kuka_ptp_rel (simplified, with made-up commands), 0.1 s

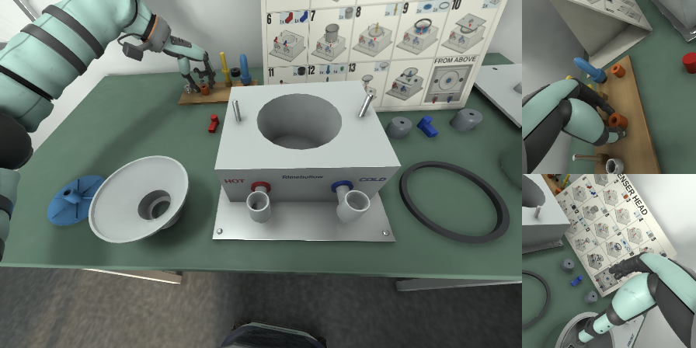R joints 145 103 -76 104 143 -103 46, 532 -309 220, 0 0 -100, 90 43 0, 81, tips 13 -10 103, 18 89 104, 3 90 105. L joints 107 63 -59 59 136 -88 -14, 737 240 28, 0 0 -100, -51 86 0, 11, tips 13 -24 105, 13 -58 105, 5 -37 62. Torso joints 35. Base. Camera 319 14 284, 54 14 -83, 14 -99 -7

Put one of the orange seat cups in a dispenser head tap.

L: GRIP(5.0)
L: SET_thumb({thumb_x 0.1, thumb_y -2.8, thumb_z 0.0})
L: SET_index({index_x 0.1, index_y 1.9, index_z 0.0})
